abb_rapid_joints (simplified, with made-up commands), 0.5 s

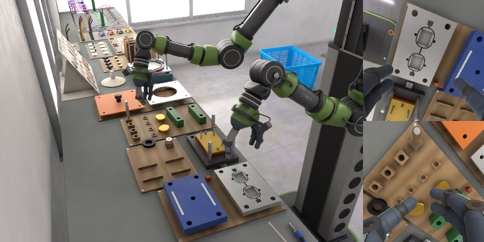R joints 15 29 79 30 -92 120, 642 -332 130, -7 -8 -99, -64 -76 11, 18, tips 0 -18 145, 12 18 146, -12 17 146. L joints -13 -2 127 -18 -88 -157, 467 165 166, 0 0 -100, 97 26 0, 87, tips 0 53 145, 12 -51 147, -12 -51 147. Torso joints 686. Base. Camera 884 830 737, -28 -81 -52, -94 34 -3
T_ROB_R: MoveAbsJ [15.4,28.7,79.3,30.4,-92.1,120.1], v10, fine, tool0;
T_ROB_R: g_MoveTo 18.4;
T_ROB_R: Set_thumb [0.0,-18.2,145.3];
T_ROB_R: Set_index [11.5,17.6,146.1];
T_ROB_R: Set_middle [-11.5,17.1,146.1];
T_ROB_L: MoveAbsJ [-13.1,-2.4,127.2,-17.5,-88.3,-157.2], v10, fine, tool0;
T_ROB_L: g_MoveTo 87.0;
T_ROB_L: Set_thumb [0.0,52.8,145.0];
T_ROB_L: Set_index [11.5,-51.4,146.7];
T_ROB_L: Set_middle [-11.5,-51.4,146.7];
Set_torso [686.2];
Set_base [0.0,0.0,0.0];

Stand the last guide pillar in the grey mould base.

T_ROB_R: MoveAbsJ [19.0,44.7,51.6,32.1,-83.5,111.0], v300, fine, tool0;
T_ROB_R: g_MoveTo 19.0;
T_ROB_R: Set_thumb [0.0,-18.3,145.2];
T_ROB_R: Set_index [11.5,18.1,146.2];
T_ROB_R: Set_middle [-11.5,17.2,146.1];
T_ROB_L: MoveAbsJ [-13.1,-2.4,127.3,-17.5,-88.4,-157.2], v10, fine, tool0;
T_ROB_L: g_MoveTo 87.7;
T_ROB_L: Set_thumb [0.0,52.9,145.0];
T_ROB_L: Set_index [11.5,-51.2,146.7];
T_ROB_L: Set_middle [-11.5,-52.0,146.6];
Set_base [-0.2,-0.1,0.0];
